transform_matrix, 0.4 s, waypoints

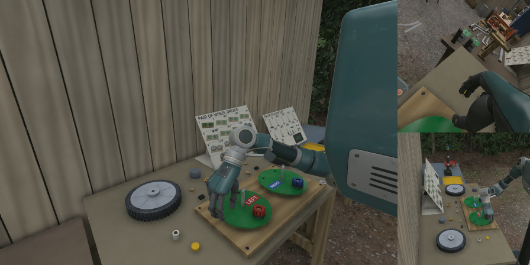R 368 32 102, 0 0 -100, -14 99 0, 42, tips 15 18 125, 24 75 126, 7 75 125, -10 40 65, -21 39 58. Base. Camera 23 363 501, 77 -56 -31, -60 -80 -5
matrix: -0.990 -0.139 -0.003 0.368 -0.139 0.990 -0.004 0.032 0.003 -0.003 -1.000 0.102; gripper: 0.042; thumb: 0.015 0.018 0.125; index: 0.024 0.075 0.126; middle: 0.007 0.075 0.125; ring: -0.010 0.040 0.065; little: -0.021 0.039 0.058
base: 0.000 0.000 0.000

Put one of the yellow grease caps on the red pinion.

matrix: -1.000 -0.026 0.004 0.396 -0.026 1.000 0.006 0.129 -0.004 0.006 -1.000 0.053; middle: 0.006 0.075 0.125; ring: -0.010 0.040 0.066; little: -0.022 0.039 0.059
